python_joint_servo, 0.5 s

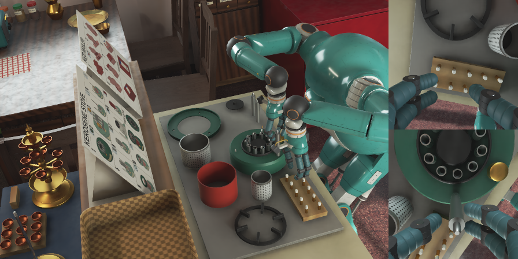R joints 132 19 -70 90 102 -95 -110, 370 148 171, 1 0 -100, -86 -51 -1, 25, tips 0 -22 145, 12 20 146, -12 20 146. L joints 144 109 -99 120 -70 96 -42, 400 370 200, -1 0 -100, 14 -99 0, 35, tips 0 27 145, 12 -26 146, -12 -26 147. Torso joints 358. Base. Camera 892 1426 1245, -14 -79 -60, -96 26 -11
right.servo_j([2.302, 0.325, -1.218, 1.568, 1.772, -1.660, -1.912])
right.gripper.move(0.025)
right.move_thumb(0.000, -0.022, 0.145)
right.move_index(0.012, 0.020, 0.146)
right.move_middle(-0.012, 0.020, 0.146)
left.servo_j([2.509, 1.900, -1.727, 2.091, -1.217, 1.674, -0.735])
left.gripper.move(0.035)
left.move_thumb(0.000, 0.027, 0.145)
left.move_index(0.012, -0.026, 0.146)
left.move_middle(-0.012, -0.026, 0.147)
torso.move(0.358)
base.move(0.000, 0.000, 0.000)

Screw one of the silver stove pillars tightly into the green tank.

right.servo_j([2.304, 0.325, -1.219, 1.569, 1.771, -1.660, -1.909])
right.gripper.move(0.013)
right.move_thumb(0.000, -0.016, 0.145)
right.move_index(0.012, 0.013, 0.147)
right.move_middle(-0.012, 0.014, 0.146)
